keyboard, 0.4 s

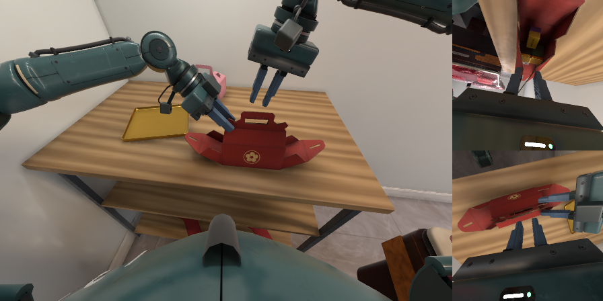R 76 182 338, -24 97 4, -96 -25 11, 20. L 8 253 344, 67 74 -7, 12 -1 99, 27. Base. Head -1 46. Camera 1177, 0 72 69, 100 0 0

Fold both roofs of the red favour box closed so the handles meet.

R> f14 s2 x2 L> f1 x17
